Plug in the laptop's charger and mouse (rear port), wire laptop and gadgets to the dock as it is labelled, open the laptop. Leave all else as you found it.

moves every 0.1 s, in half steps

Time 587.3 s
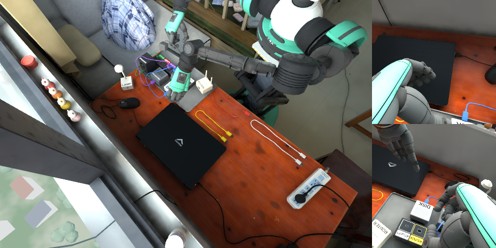C566 R488661420526593474429500430014t517527606i517568608m506543574r490540566l478539559e530611526 L477670367468589533521472594078t515500625i521407625m504407625r487406621l473405607e572607335

L497494491476528490500
L496492492476528490500
L498492493476528490500
L498492493476528488500
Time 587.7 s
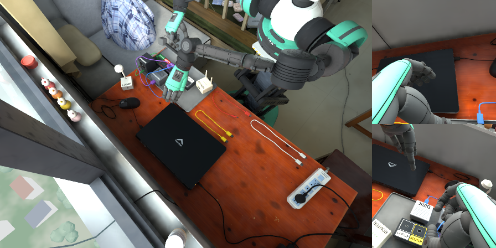C566 R488661420526593474429500430014t517527606i517568608m506543574r490540566l478539559e530611526 L477669365481596523539486591078t515500625i521407625m504407625r487406621l473405607e571606338

L496492492476528488500
L496494492476528488500
L499494491474528488500
L498494493474528488500
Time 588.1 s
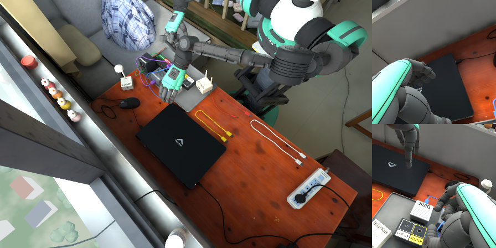C566 R488661420526593474429500430014t517527606i517568608m506543574r490540566l478539559e530611526 L476668363492599510554495584078t515500625i521407625m504407625r487406621l473405607e569605341

L498492493475526486500
L498494493475526486500
L498494493475526486500
L498494493474526488500
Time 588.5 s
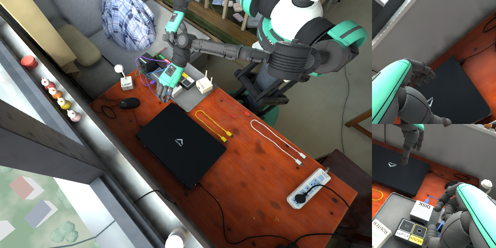C566 R488661420526593474429500430014t517527606i517568608m506543574r490540566l478539559e530611526 L476667361503600493570503571078t515500625i521407625m504407625r487406621l473405607e568604345

L497494495475526486500
L497496495475526486500
L498494493475526486500
L498494493475526486500
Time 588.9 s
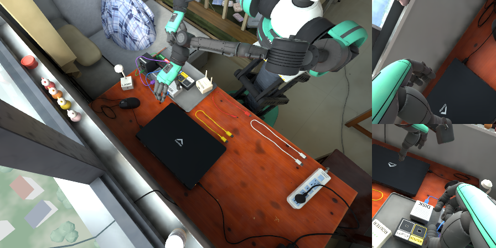C566 R488661420526593474429500430014t517527606i517568608m506543574r490540566l478539559e530611526 L476666358510596474583506556078t515500625i521407625m504407625r487406621l473405607e567603348

L500496494473524485500e494508506
L500496494473524485500
L500498494475524486500e494514498
R500498500 L499496491475524486500
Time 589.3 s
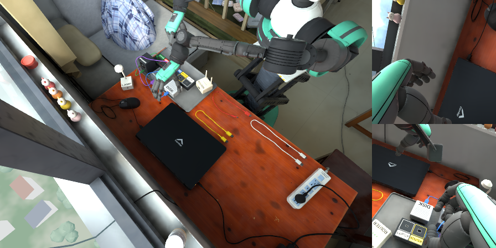C566 R488661420526593474429500430014t517527606i517568608m506543574r490540566l478539559e530611526 L476665356514587452593505536078t515500625i521407625m504407625r487406621l473405607e566604349

L500498492475524486500e495514494
L500496494479520487500e494518494
L501498496484514491500
hold
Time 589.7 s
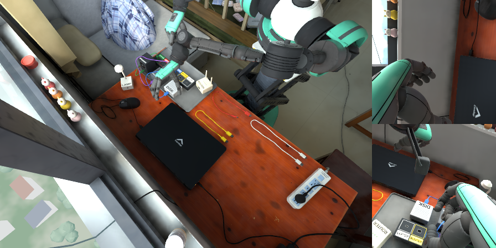C566 R488661420526593473429500430014t517527606i517568608m506543574r490540566l478539559e530610526 L476664354513577438598500521078t515500625i521407625m504407625r487406621l473405607e565607348

L500498500496502499500
hold
hold
hold
B501495500
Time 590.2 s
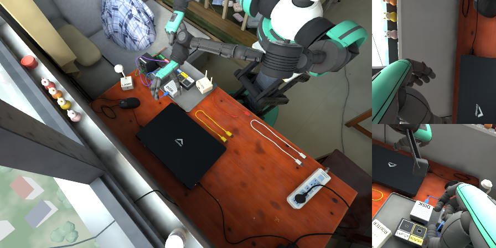C566 R487661420526593474429500430014t517527606i517568608m506543574r490540566l478539559e530611526 L476664354513576436598500521078t515500625i521407625m504407625r487406621l473405607e565607348

B504486500
B507476501
B509466501
B511457501
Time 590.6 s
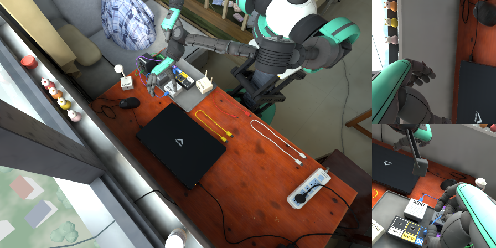C566 R481661426526593474429500430014t517527606i517568608m506543574r490540566l478539559e523610532 L470664360513576437598500521078t515500625i521407625m504407625r487406621l473405607e559607354

B514450501
B516444502
B517439502
B518435502
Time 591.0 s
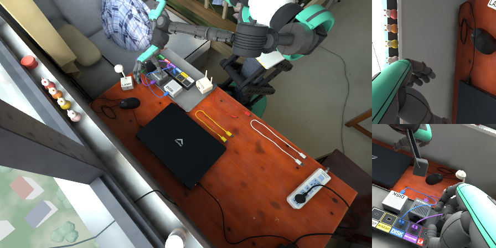C566 R464661442527593474429500429014t517527606i517568608m506543574r490540566l478539559e506610549 L453664376514576437598500521078t515500625i521407625m504407625r487406621l473405607e542607371

B518433502
B518433502
B518434502
B518436502
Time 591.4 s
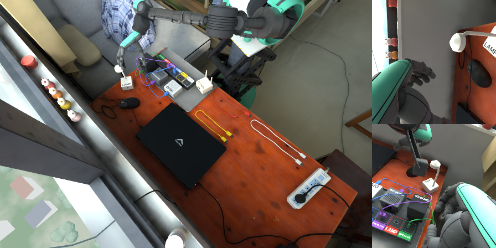C566 R443661463527593474430500429014t517527606i517568608m506543574r490540566l478539559e485611569 L432664397514576437598500522078t515500625i521407625m504407625r487406621l473405607e522607392

B517440502
B515446501
B513453501
B511461501
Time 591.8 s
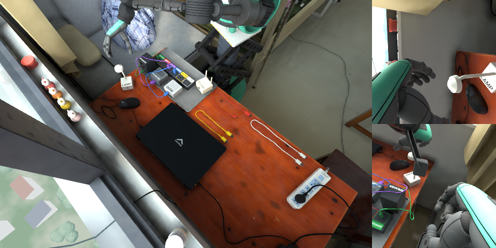C566 R425661479527593474430500429014t517527606i517568608m506543574r490540566l478539559e467611585 L415664413515576437598500522078t515500625i521407625m504407625r487406621l473405607e505607408

B508470501
B505479501
B503489501
hold
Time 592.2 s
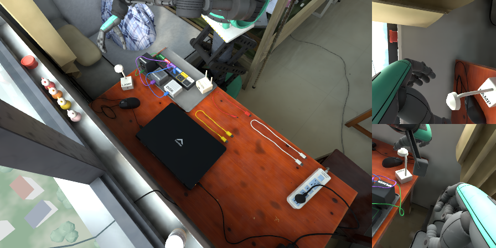C566 R418661486527593474430500428014t517527606i517568608m506543574r490540566l478539559e459611592 L408664419515576437597500523078t515500625i521407625m504407625r487406621l473405607e498607415

hold
hold
hold
hold
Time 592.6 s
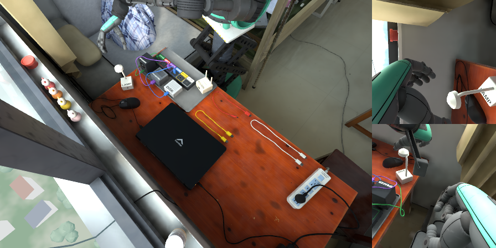C566 R419661485527593474430500428014t517527606i517568608m506543574r490540566l478539559e459610592 L408664419515576437597500523078t515500625i521407625m504407625r487406621l473405607e498607415

L497520503
L497544501e490530499
L495566503e485556495
L494578505e486572491
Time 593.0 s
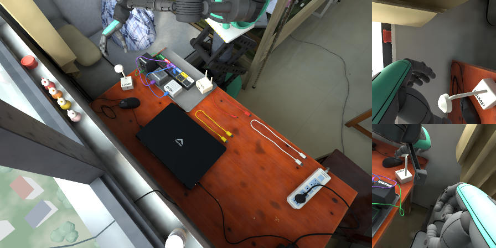C566 R419661485527593474430500428014t517527606i517568608m506543574r490540566l478539559e459611592 L408672420515576437597500522078t515500625i521407625m504407625r487406621l473405607e496613415

L494584505e487578496
L494588505e492580500
L495586503502500501500e496580501
L497582501e499578502
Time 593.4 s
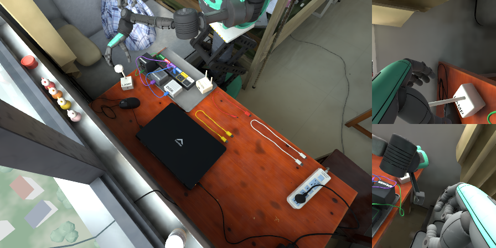C566 R419661485527593474430500428014t517527606i517568608m506543574r490540566l478539559e459610592 L406690421515576437597500523078t515500625i521407625m504407625r487406621l473405607e494630414

L500568500e501566503
L500548500e503548503
L502526501e503528503
hold
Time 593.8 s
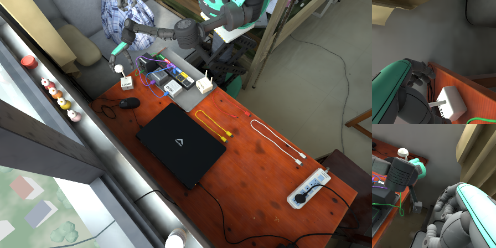C566 R419661485527593474430500428014t517527606i517568608m506543574r490540566l478539559e459611592 L406701421515577437597500523078t515500625i521407625m504407625r487406621l473405607e494640415

hold
hold
hold
hold
L501500498
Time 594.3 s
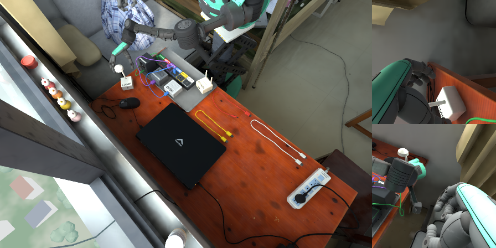C566 R419661485527593474430500428014t517527606i517568608m506543574r490540566l478539559e459610592 L406701421514577437597500522078t515500625i521407625m504407625r487406621l473405607e494640415

hold
hold
hold
Re499518502 L504498489e501506484
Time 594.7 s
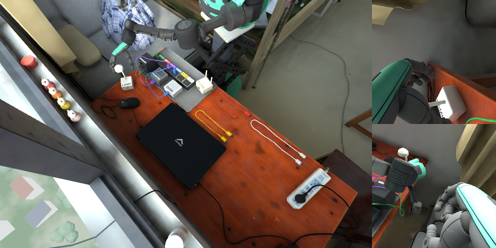C566 R419661485527593474430500428014t517527606i517568608m506543574r490540566l478539559e459610592 L406701420514577437597500522078t515500625i521407625m504407625r487406621l473405607e495640415

L506500475
L509508465
L507508463500498500500
L508528475
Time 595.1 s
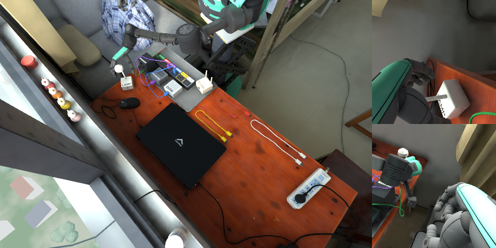C566 R419661485527593474430500428014t517527606i517568608m506543574r490540566l478539559e459613592 L408702414515577438597500523078t515500625i521407625m504407625r487406621l473405607e496641410

L504540489
L500538500
L499530502
L500520500
